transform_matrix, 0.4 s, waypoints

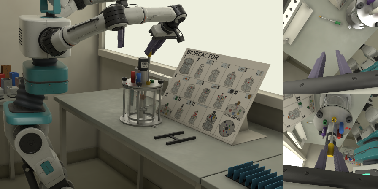R 487 -210 345, -17 68 -71, -97 -24 0, 20. L 460 130 331, 0 0 -100, -50 -86 0, 35. Base. Camera -236 -1949 607, 36 90 -24, 93 -36 4
right matrix: 0.173 -0.970 -0.171 0.487 -0.687 -0.243 0.685 -0.210 -0.706 -0.001 -0.709 0.345; gripper: 0.020
left matrix: 0.864 -0.503 0.002 0.460 -0.503 -0.864 0.002 0.130 0.001 -0.002 -1.000 0.331; gripper: 0.035
base: 0.000 0.000 0.000

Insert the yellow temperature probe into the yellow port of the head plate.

right matrix: 0.175 -0.970 -0.171 0.487 -0.689 -0.244 0.683 -0.211 -0.704 -0.002 -0.710 0.285; gripper: 0.000
